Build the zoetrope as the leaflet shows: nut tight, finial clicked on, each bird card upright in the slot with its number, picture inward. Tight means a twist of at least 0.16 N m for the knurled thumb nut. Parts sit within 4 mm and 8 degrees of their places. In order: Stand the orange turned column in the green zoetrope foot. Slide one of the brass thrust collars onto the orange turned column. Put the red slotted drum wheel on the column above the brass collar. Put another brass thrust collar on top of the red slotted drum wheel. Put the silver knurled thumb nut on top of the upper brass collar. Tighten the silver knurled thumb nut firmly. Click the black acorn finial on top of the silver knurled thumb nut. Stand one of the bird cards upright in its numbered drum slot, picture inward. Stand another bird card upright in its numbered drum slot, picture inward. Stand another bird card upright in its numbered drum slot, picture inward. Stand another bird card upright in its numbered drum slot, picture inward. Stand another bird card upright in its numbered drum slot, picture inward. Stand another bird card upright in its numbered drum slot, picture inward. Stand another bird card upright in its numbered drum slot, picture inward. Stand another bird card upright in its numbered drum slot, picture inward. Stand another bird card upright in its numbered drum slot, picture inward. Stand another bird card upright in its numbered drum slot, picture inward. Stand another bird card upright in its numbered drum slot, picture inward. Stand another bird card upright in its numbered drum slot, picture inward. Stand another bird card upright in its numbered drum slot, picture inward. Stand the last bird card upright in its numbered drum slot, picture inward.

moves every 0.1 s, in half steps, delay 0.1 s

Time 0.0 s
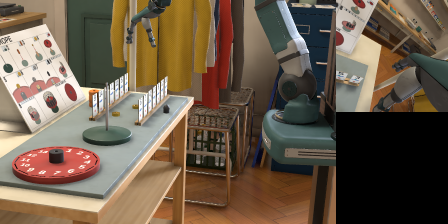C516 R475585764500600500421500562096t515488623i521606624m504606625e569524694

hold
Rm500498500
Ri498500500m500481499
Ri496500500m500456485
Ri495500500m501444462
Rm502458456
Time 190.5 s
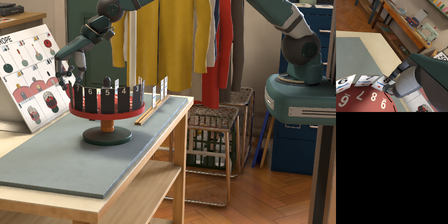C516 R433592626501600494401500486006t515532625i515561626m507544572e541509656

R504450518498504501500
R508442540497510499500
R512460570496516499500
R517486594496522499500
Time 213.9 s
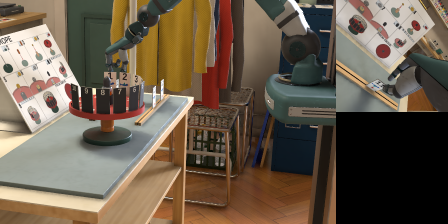C516 R456608730502600506405500533006t515533624i515561626m506544574e549504692

R500538500
R500534500t500504500i501495500
R500522500
R500510500t500504500i501494500
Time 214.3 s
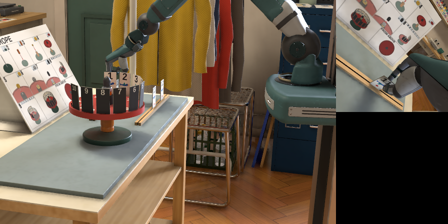C516 R456615730503600506405501533003t515534624i516559626m506544574e547507693

Rt500504500i501494500
Rt499504500i500494500
Rt499504500
Rt500501500
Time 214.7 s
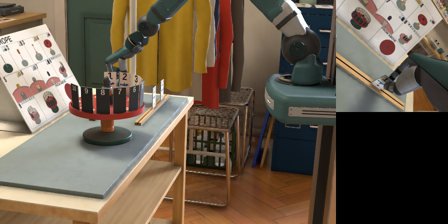C516 R456615730502600506405500533000t515538625i516553626m506544574e546507693

Rt501504498i501495498m500500499
Rm500500497
R500498500t501506498i501496499
R500486500m500500497
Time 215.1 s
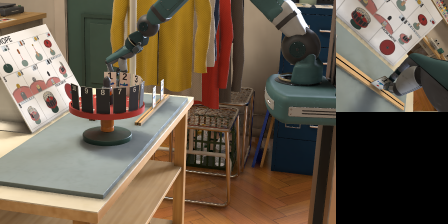C516 R456615730502600506405500533000t515537624i517550625m506544572e546507693

R500468500
R499440498m500500498
R497418492
R491410474501496502500
